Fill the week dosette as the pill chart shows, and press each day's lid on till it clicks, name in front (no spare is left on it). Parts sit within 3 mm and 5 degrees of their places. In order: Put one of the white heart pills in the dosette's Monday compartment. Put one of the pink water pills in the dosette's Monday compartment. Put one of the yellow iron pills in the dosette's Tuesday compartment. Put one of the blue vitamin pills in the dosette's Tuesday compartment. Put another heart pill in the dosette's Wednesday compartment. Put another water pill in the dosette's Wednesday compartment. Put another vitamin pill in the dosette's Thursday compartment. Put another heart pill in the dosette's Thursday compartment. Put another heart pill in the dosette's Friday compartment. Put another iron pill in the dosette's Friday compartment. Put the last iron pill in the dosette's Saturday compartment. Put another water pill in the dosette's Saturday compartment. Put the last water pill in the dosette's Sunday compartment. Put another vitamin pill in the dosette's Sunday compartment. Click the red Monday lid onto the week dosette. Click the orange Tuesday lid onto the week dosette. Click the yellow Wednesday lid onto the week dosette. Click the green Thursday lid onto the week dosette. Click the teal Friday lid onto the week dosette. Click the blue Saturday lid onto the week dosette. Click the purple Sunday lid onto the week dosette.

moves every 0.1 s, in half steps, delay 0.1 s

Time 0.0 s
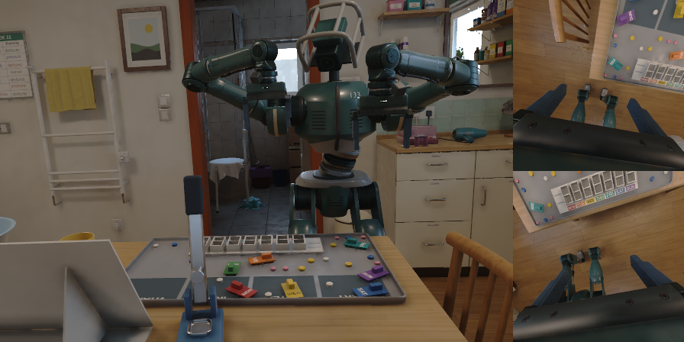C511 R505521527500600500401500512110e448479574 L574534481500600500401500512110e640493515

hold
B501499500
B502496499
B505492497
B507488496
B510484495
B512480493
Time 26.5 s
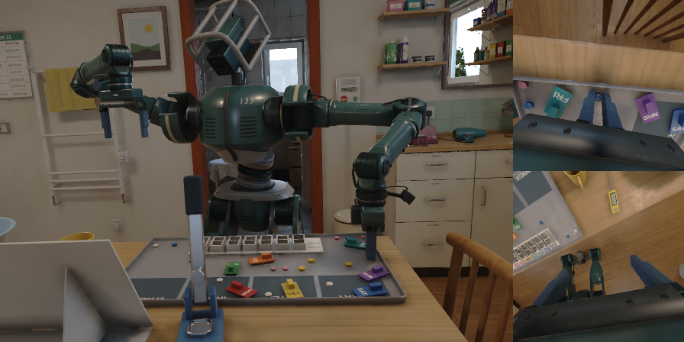C511 R405521511500600500404500530110e358480567 L560595456499600500480500402014e604516513

L455452520e499488494
L432456533e493492486
L415466544
L406476545
L403486548
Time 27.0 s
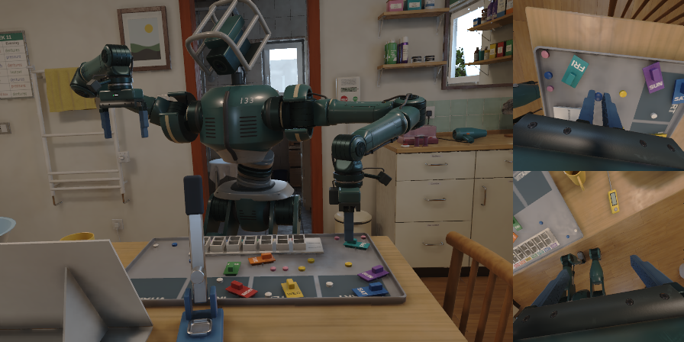C511 R405522511500600500404500530110e358479567 L543584464499600500480500402014e602515508

L403494548
L404502549
L407510548e445502439
L419518542500500500500
L435524531
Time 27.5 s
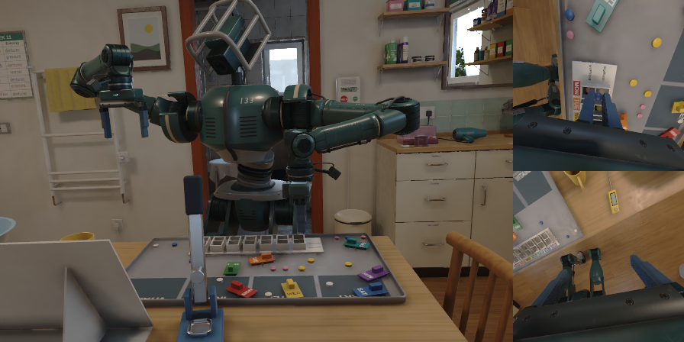C511 R405521511500600500404500530110e358479567 L518584476500600500480500402014e588516492

L460526519
L482522509
L495512504
L499504502
hold
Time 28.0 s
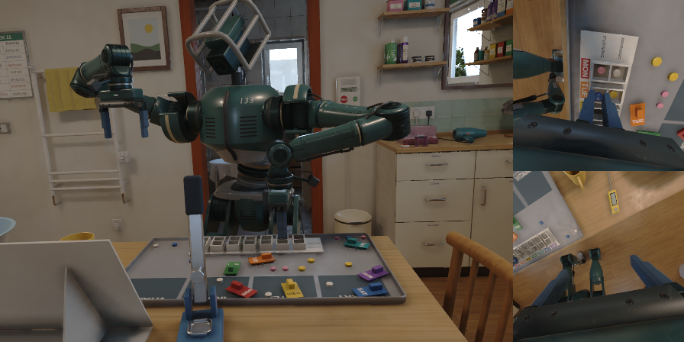C511 R405521511500600500404500530110e358479567 L510589480500600500480500402014e583518488

hold
L500500500500500500510
hold
hold
hold
hold
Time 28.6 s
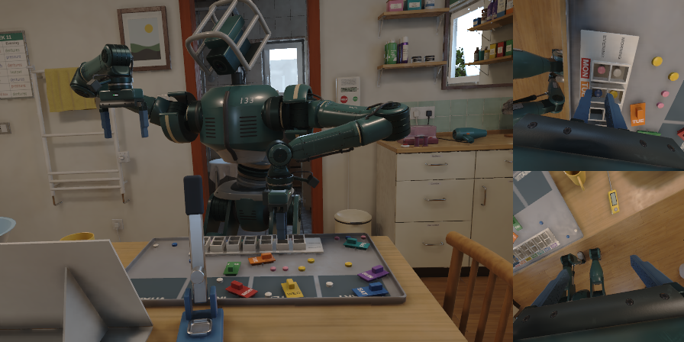C511 R405521511500600500404500530110e358479567 L510589480500600500480500402024e583518488

hold
L506484485500510500500
L512470465500524500500
L521468440500540500500
L529476418500556500500
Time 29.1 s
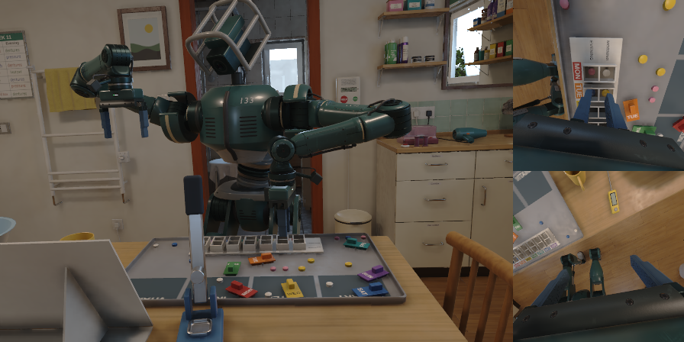C511 R405521511500600500404500530110e358479567 L513584473500600500463500407024e585516489

L535484403500568500500
L538492398500574500500
L539500396500578500500
L536506397500578500500e483496486
L535514398498578499500e473496479
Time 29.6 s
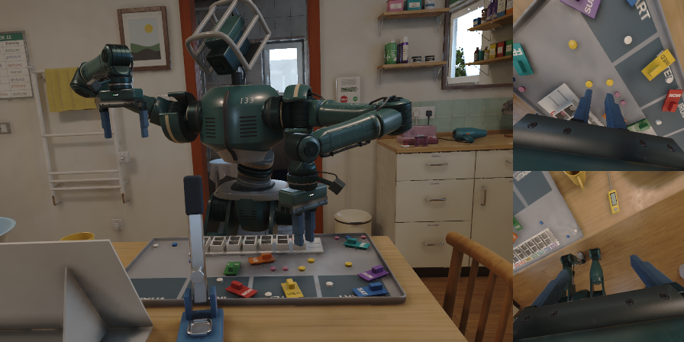C511 R405522511500600500404500530110e358479567 L523583446499600501413500450024e584515488

L536522401498576499500e470508480
L529532418498568499500e469514479
L523538438498556499500
L513534463497538501500
L507526483498520499500
